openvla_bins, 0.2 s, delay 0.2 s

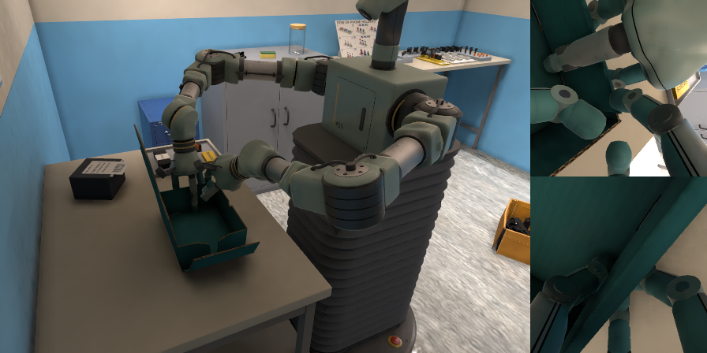R -203 73 1032, 7 95 31, -43 -25 87, 8, tips 0 -14 153, 3 7 144, -12 8 147. L -151 10 1002, -60 20 78, -39 -92 -6, 10, tips 0 0 147, 17 -10 108, -16 -9 109. Base. Camera 602, 3 -87 -50

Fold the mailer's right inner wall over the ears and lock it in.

128 128 128 128 128 128 0 128 128 128 128 128 128 128 128 128 127 130 130 128 128 128 18 128 128 128 128 128 128 128 128 128 128 128 128
